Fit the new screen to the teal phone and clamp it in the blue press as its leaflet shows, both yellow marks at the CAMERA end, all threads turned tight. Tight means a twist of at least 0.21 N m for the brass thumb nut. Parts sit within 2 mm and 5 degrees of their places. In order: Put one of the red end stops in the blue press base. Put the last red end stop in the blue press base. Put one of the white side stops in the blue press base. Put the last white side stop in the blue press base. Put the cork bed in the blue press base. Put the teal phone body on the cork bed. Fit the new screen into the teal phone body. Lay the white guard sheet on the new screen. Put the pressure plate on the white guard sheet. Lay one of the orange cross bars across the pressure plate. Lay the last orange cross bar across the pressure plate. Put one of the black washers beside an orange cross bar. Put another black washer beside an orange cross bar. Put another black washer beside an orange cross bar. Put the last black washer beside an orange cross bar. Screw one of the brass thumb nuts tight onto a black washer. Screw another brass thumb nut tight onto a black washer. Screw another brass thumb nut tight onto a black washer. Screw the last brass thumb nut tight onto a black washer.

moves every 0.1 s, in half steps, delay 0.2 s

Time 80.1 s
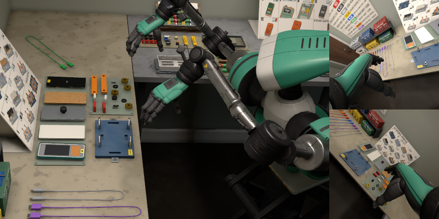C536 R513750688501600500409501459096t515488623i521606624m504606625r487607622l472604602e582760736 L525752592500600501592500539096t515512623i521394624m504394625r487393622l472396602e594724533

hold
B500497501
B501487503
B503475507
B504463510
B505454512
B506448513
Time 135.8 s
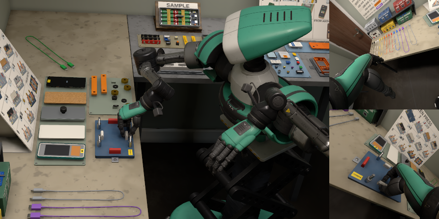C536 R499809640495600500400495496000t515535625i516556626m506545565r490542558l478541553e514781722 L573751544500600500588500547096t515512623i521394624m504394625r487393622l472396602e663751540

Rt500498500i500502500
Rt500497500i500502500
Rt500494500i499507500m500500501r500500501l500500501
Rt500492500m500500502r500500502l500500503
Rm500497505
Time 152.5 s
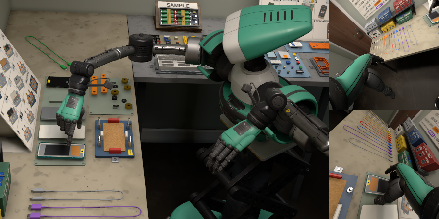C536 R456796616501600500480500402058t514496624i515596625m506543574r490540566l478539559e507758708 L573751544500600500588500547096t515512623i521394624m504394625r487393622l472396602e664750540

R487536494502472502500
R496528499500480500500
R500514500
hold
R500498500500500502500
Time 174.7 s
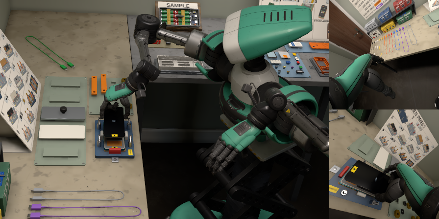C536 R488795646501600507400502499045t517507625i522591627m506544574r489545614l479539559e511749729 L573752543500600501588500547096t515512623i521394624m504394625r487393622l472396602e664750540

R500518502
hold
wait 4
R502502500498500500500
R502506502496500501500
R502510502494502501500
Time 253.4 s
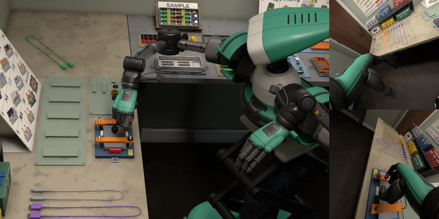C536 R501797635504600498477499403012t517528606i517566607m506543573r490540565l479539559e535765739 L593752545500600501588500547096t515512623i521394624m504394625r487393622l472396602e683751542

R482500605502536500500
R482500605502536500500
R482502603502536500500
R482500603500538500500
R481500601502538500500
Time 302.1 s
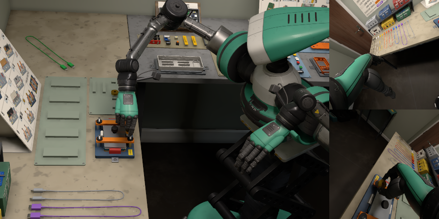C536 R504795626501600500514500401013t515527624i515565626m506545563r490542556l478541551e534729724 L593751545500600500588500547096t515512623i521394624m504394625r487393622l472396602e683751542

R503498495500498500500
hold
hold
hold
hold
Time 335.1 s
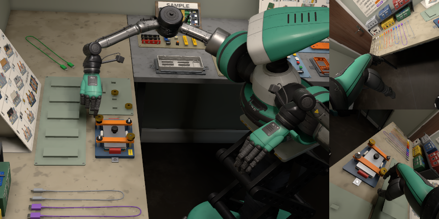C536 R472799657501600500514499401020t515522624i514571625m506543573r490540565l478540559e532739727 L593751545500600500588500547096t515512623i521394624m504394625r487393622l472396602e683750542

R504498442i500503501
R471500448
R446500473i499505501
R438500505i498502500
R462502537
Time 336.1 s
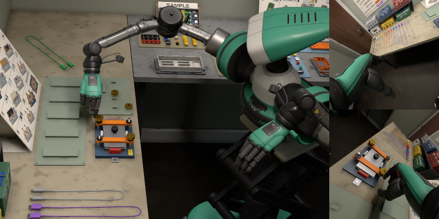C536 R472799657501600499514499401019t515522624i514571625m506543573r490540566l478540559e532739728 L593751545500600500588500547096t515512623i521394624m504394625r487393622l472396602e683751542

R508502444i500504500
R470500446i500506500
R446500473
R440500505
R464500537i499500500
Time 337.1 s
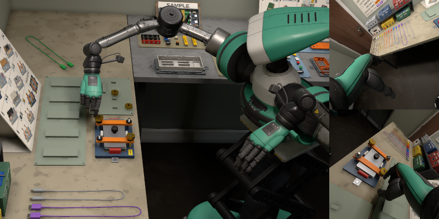C536 R473799657501600499514499401019t515522624i514571625m506543573r490540566l478540559e532739727 L593751545500600500588500547096t515512623i521394624m504394625r487393622l472396602e683751542

R506502444
R471500448i499504501
R447500475i499503501
R440500505
R462502537
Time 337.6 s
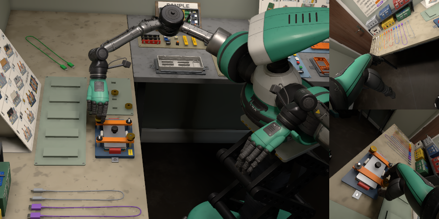C536 R477799648501600500515500401021t515522624i516573626m506543574r490540566l478540559e532737727 L594751545500600501588500547096t515512623i521394624m504394625r487393622l472396602e683751542

R493500554
R529498550i500499499
R555498525i500498499m500500501
R559500490
R546500459
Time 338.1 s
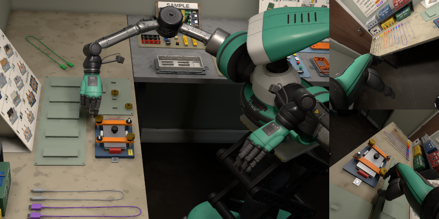C536 R473800657501600500514499401019t515522624i514571625m506543574r490540566l478540559e532739728 L593751545500600500588500547096t515512623i521394624m504394625r487393622l472396602e683751542

R508500440i500504500
R475500437i500505501
R470500459i499505501
hold
Ri499500500
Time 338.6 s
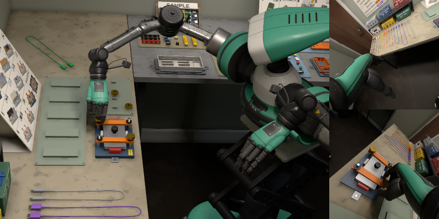C536 R477799647501600500515500401020t515522624i516571625m506543574r490540566l478540559e532737726 L593752545500600501588500547096t515512623i521394624m504394625r487393622l472396602e683751542

hold
hold
Ri500499500
R500500498
hold
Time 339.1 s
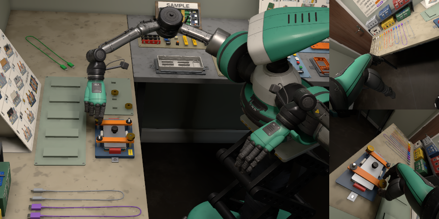C536 R476799646501600500515500401020t515522624i515572626m506543574r490540566l478540559e531738724 L593751545500600500588500547096t515512623i521394624m504394625r487393622l472396602e683751542

hold
hold
R502500510
R500500522
R488498526
R476498523
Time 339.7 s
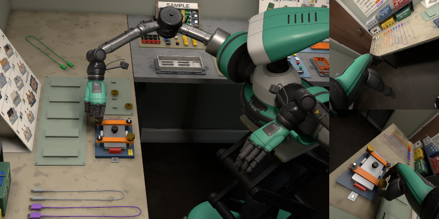C536 R476800647501600500515500401020t515522624i515572626m506543574r490540566l478540559e531738724 L593752545500600501588500547096t515512623i521394624m504394625r487393622l472396602e683751542

R465500520i500494499
R465500510i501490498
R482500467i501489498
R505500424i501492499
R527500436i500500501
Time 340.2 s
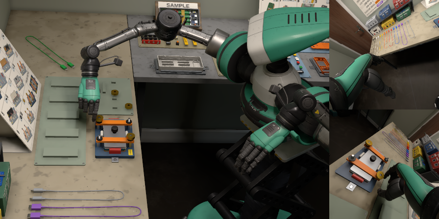C536 R470800651501600500515499401020t515522624i515572625m506543574r490540566l478540559e530740722 L593751545500600500588500547096t515512623i521394624m504394625r487393622l472396602e683751542

R541500479
R545498502i500503500
R545498500
R545498492t513507501
R543498492t516512501
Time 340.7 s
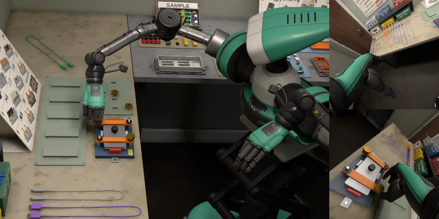C536 R476800642501600500515500401027t504515624i516571625m506543574r490540566l478540559e530738720 L592751545500600500588500547096t515512623i521394624m504394625r487393622l472396602e683751542

R524498530t513518500
R499498573t504511499i499500501
R473502564t497501500
R459500521t495497500
R457500497t496496500
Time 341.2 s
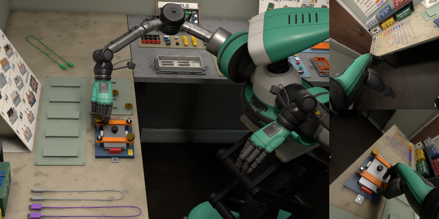C536 R481799650501600500515500401016t520526624i515572625m506543574r490540566l478540559e533737730 L593752545500600501588500547096t515512623i521394624m504394625r487393622l472396602e684751542

R455500500i499497499
R457502512t499499500i499491499
R463502509i500489498
R482500469i500489498
R505498424
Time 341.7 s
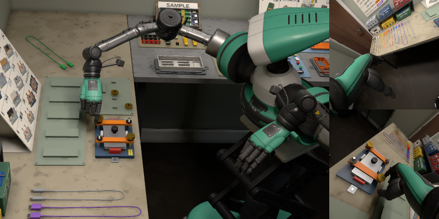C536 R471800650502600500515499401023t515522625i514577626m506543574r490540566l478540559e531740724 L593752545500600501588500547096t515512623i521394624m504394625r487393622l472396602e684751542

R527498436i500501501
R541498479
R543498503i500502501
R545500500t508503500
R545500492t513506500
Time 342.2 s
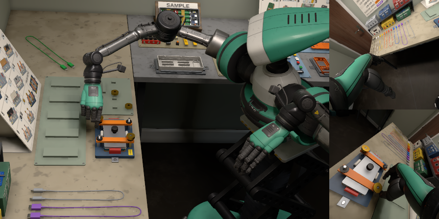C536 R475800641501600500515500401023t506519624i515571626m506543574r490540566l478540559e530739719 L593752545500600501588500547096t515512623i521394624m504394625r487393622l472396602e683751542

R543498492t517511500
R526498530t514517499
R499500573t506513499
R475502563t498501500
R459500521t495497501
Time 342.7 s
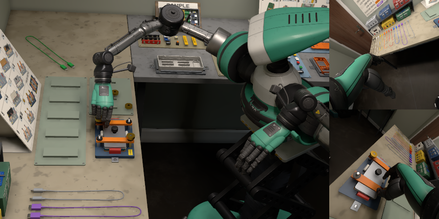C536 R482800645501600500515500401018t520524624i515571626m506543574r490540566l478540559e532737726 L593752545500600501588500547096t515512623i521394624m504394625r487393622l472396602e684751542

R457498497
R453498500t497498500
R455502512i499492499
R463502511t499499500i499489498
R482500469i500488498
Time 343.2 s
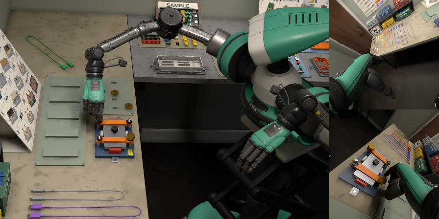C536 R475799650501600500515499401023t516523625i515579626m506543574r490540566l478540559e531739725 L594752545500600501588500547096t515512623i521394624m504394625r487393622l472396602e684751542

R504498422i501493498
R527498434i501500500
R537500481i500503501
R531500525
R521500537t507502500
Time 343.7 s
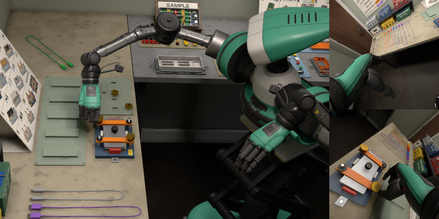C536 R473800641501600500515500401020t512520625i516569624m506543574r490540566l478540559e529740716 L593752545500600501588500547096t515512623i521394624m504394625r487393622l472396602e683751542

R513498528t511502500
Rt507502500
Rt501501500
Rt498500500
hold
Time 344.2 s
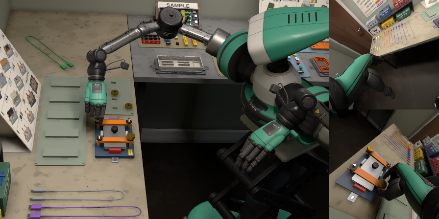C536 R477800646501600500515500401019t517523624i515571625m506543574r490540566l478540559e531739724 L593751545500600500588500547096t515512623i521394624m504394625r487393622l472396602e683751542

hold
R500498502
R498498502
hold
hold
hold
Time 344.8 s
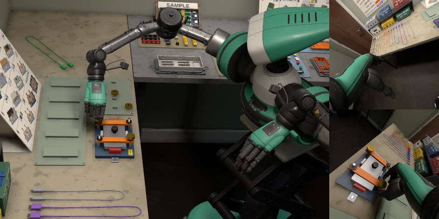C536 R476800646501600500515500401019t515523624i515571625m506543574r490540566l478540559e531739724 L593751545500600500588500547096t515512623i521394624m504394625r487393622l472396602e683751542

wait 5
R502500500
hold
hold
hold
Rt500505500i500495500
Rt500511500i500489500
R502500500t501508499i501492499m500500499
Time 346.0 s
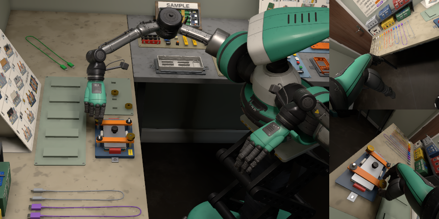C536 R476800646501600500515500401019t515523624i515571625m506543574r490540566l478540559e531739724 L593751545500600500588500547096t515512623i521394624m504394625r487393622l472396602e683751542

R502500500500502500500t502518494i503483494m500500497r500500498l501500498
Rt504530488i505472487r500500497
R500498498500502500500t504533486i505470486m500500497l501500497
R502498498500504500500t504534486i504469486m500500497r500500497
R502498500500508500500t505534486m500500497r500500497l501500498
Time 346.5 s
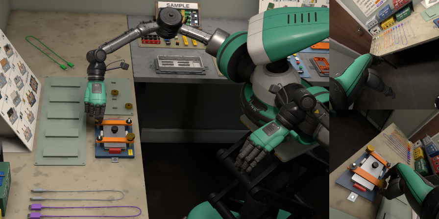C536 R476800646501600500514500401012t515527624i516565625m506543572r490540564l479540558e531739724 L593751545500600500588500547096t515512623i521394624m504394625r487393622l472396602e683751542

R502498500500514500500m500500497l500500498
R502498498500520500500t506533486m500500497r500500497l500500498
R502498498498526500500
R502496498498532500500t508533486m500500497r500501497l500501498
R502496500500534500500
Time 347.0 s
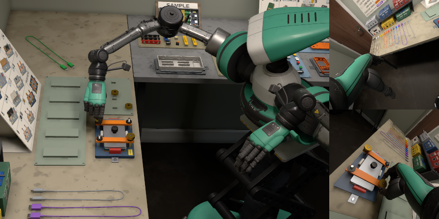C536 R476800646501600500504500400011t512528624i518564625m506543567r490540560l479540554e532737726 L593751545500600500588500547096t515512623i521394624m504394625r487393622l472396602e683751542

R502496498500534502500t510534486i502470486m500501497l500501498
R500496498498534502500t510531488i502473488r500501499
R498496500498536500500t506525491i501478491r500501499l500501498
R496496501498536500500t504528489i504476490m500501499l500501499
R496496501500534500500t502531487i505473488r499501499e515460493
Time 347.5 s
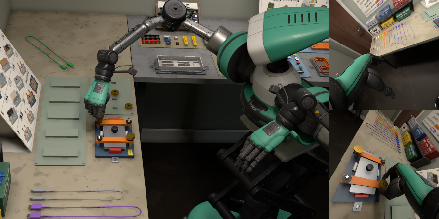C536 R477800646501600500476500403010t517528624i515564624m506544563r490541557l478541552e535733731 L593751545500600501588500547096t515512623i521394624m504394625r487393622l472396602e683751542

R498494500500534502500t503532486i506471487r499501499
R498494502500534502500
R496494503500534502500r500501500e515458483
R496494503500534500500e513464481
R496494503500528500500
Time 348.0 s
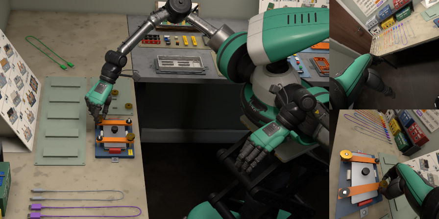C536 R477800646502600500448501415010t516529624i515564624m506545562r490542556l478542551e538723729 L593752545500600501588500547096t515512623i521394624m504394625r487393622l472396602e683751542

R496494503500518502500e508480488
R497494505500514502500
R495492505500512502500
R495492505500512500500e505490493
R497492505500512500500e503492495
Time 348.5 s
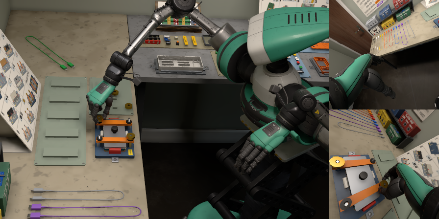C536 R477801645502600500431501427010t515530623i515564625m506545562r490543556l478542551e540717725 L593752545500600501588500547096t515512623i521394624m504394625r487393622l472396602e683751542

R497494505500514502500e505490493
R497492505500514502500
R495492505500514502500
R495492505500512500500
R497492507500512500500e505490493
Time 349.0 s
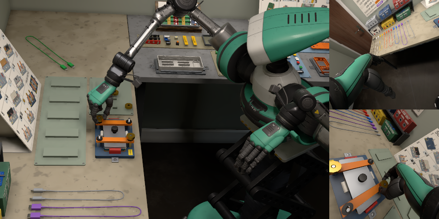C536 R477801645501600500424501434010t515530623i515564625m506545562r490543556l478542551e541715723 L593752545500600501588500547096t515512623i521394624m504394625r487393622l472396602e683751542

R497492507500514502500e505490493
R495492507502514502500e505490491
R495492507502514502500e504490489
R495492507500514500500e505492491
R497492507500514500500e505492493
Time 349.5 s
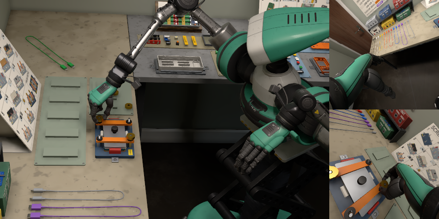C536 R477801645502600500418501442010t514530623i515564625m506545562r490543556l478542551e542713720 L593752545500600501588500547096t515512623i521394624m504394625r487393622l472396602e683751542

R497492507500514502500e503494495
R497492509502514502500e503494495
R502498502500498500500e500500500
hold
Rt510531487
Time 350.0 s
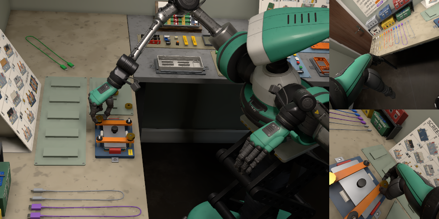C536 R477801645502600499413501451010t513530623i515564625m506545562r490543556l478542551e543712719 L593752545500600501588500547096t515512623i521394624m504394625r487393622l472396602e683751542

hold
hold
Rt509527490i505475490
Rt504511497i502489497
R498496502500502500500t499499500i497502500
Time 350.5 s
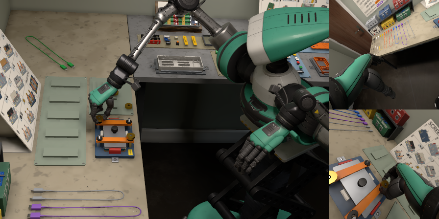C536 R477801645502600499415501448009t512530623i515563624m506545562r490543556l478542551e542712719 L593752545500600501588500547096t515512623i521394624m504394625r487393622l472396602e683751542

R498498500t499498500i493504500
Rt500498500i497504500
Rt500498500i498503500
Rt500496500i498505500m500500501
Rt502493500i499507500m500499505r500500503l500499501
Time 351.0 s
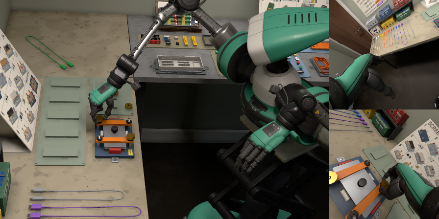C536 R477800645502600499414501448012t512528623i517565625m506545562r490543556l478542551e543712719 L593752545500600501588500547096t515512623i521394624m504394625r487393622l472396602e683751542

Rt502495500i499507500m500499506r500499504l501498505
Rt502497501i500503501m500500506r500498507l500498504
Ri500499501m500500506r500499504l501499506
Rt501500501m500500505r500500503
Ri500498500m500500502r500500502l501499504
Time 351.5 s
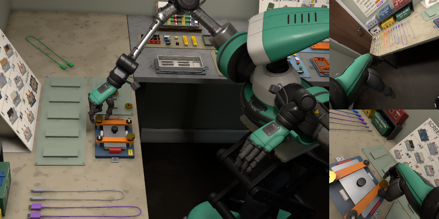C536 R477801645502600499414501449023t514522624i515574625m506544568r490542561l478540555e543712719 L593752545500600501588500547096t515512623i521394624m504394625r487393622l472396602e683751542

Rm500500502r500500502l500500502
Rl500500501
Ri500501500r500499501
R502496500500488500500t500498500i500502500e494518521
R502492500500474500500r500499501e486540545
R500492500500466500500e483550552
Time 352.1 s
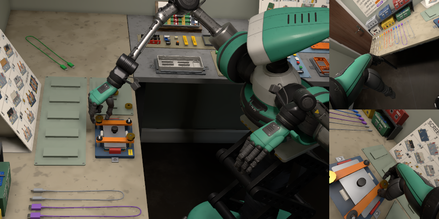C536 R477801645502600499414501449022t515521625i515572626m506544574r490541565l478539559e543712719 L593751545500600501588500547096t515512623i521394624m504394625r487393622l472396602e683751542

R498492502500464502500e483550544
R500494502500464502500e488544535
R500494500500464500500
R500492498500464500500
R498492500500464500500
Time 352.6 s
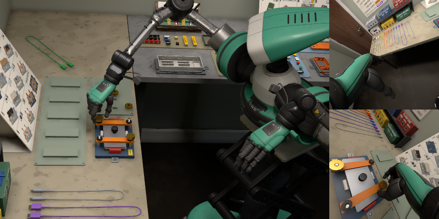C536 R477799645501600500432501427024t515520625i515574626m506544574r490540566l478539559e539723730 L593751545500600500588500547096t515512623i521394624m504394625r487393622l472396602e683751542

R498494502500464500500
R500494502500464500500
R500494500500464500500e491520497
R500494500500464500500
R498492500500464500500
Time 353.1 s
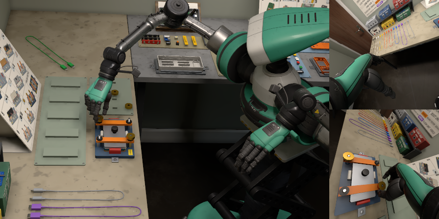C536 R477797645502600500459501409024t515520625i515574626m506544574r490540566l478539559e536732733 L593751545500600500588500547096t515512623i521394624m504394625r487393622l472396602e683751542

R498494502500464500500
R498494502500464500500
R499494504500464500500
R499492504502464500500
R497492505502464500500
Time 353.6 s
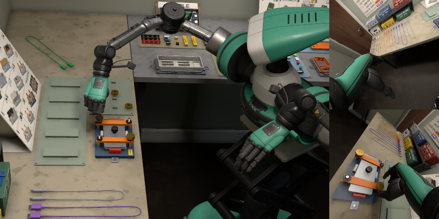C536 R477795646502600500490500400024t515520625i515574626m506544574r490540566l478539559e533736730 L593751545500600500588500547096t515512623i521394624m504394625r487393622l472396602e683751542

R496494503500474500500
R498498502
hold
hold
hold
